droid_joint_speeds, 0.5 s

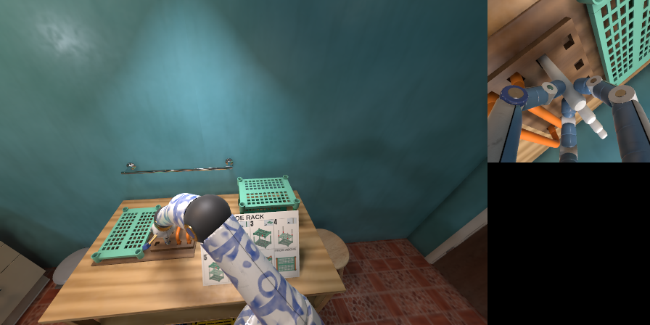R joints -46 48 2 86 -4 15 19, 508 485 123, 34 37 -86, 77 42 49, 13, tips 0 -13 145, 14 7 146, -13 7 146. Torso joints 582. Base. Camera 29 144 825, 82 -7 -56, -8 -100 0

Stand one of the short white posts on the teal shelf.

[0.03, -0.31, -0.03, 0.03, 0.02, 0.29, 0.04, 0.93, 0.000, 0.000, 0.000, 0.000, 0.000, 0.000, 0.000, 0.000, 0.000, 0.000, 0.000, 0.000, 0.000]
